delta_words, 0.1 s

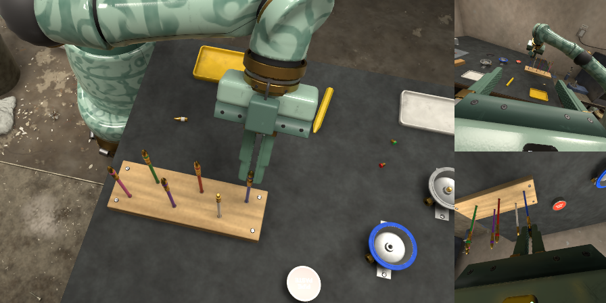R 33 484 185, -14 80 -58, 97 -1 -26, 8. L 151 387 624, -18 10 -98, -98 -6 18, 110. Camera 627, 0 92 40, 100 0 0

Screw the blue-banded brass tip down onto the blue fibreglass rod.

R left 3 down 1 near 1 tipaway 1 ccw 22 open 3 L right 0
